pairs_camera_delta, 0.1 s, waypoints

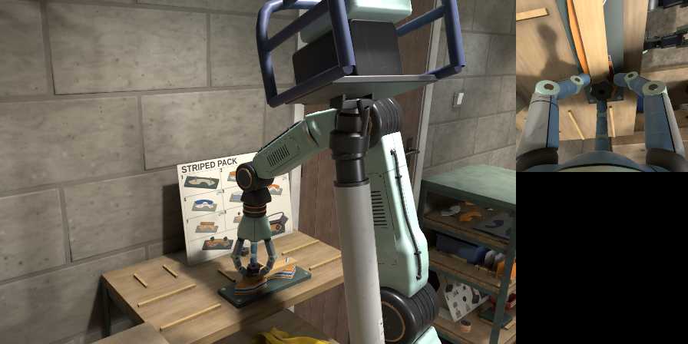R -11 250 1165, -2 96 27, 1 27 -96, 40, tips 0 -28 147, 25 14 146, -24 14 146. Base. Camera 1480, 2 -96 -27

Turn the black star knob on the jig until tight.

position x=+0 y=+1 z=-1 rotation rx=+0.4 ry=-16.6 rz=-4.7 grip=-1 thumb thumb_x=+0 thumb_y=+1 thumb_z=+0 index index_x=-1 index_y=+0 index_z=+0 middle middle_x=+1 middle_y=+0 middle_z=+0 | base forward=+0 left=+0 turn_left=+0.0
